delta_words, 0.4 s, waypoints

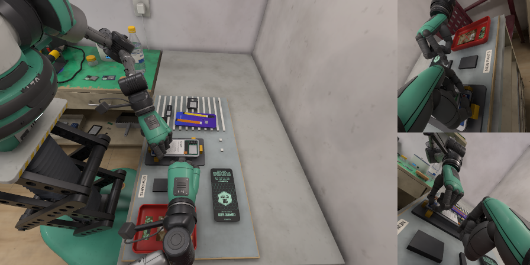R -30 469 263, -2 77 64, -1 -64 77, 0, tips 21 43 80, 18 44 123, 6 44 74, -10 40 66, -22 39 60. L -107 500 340, 3 100 -5, -60 6 79, 4, tips 17 -33 107, 18 -60 108, 6 -44 71, -10 -39 65, -21 -39 59. Base. Camera 538, 5 75 66, 100 -6 0

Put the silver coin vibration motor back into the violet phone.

R right 0t501501500i500501500m500500500r500500500l500500500 L up 5 open 1t500500500i500500500m500500503r500499500l500500501 B500500500
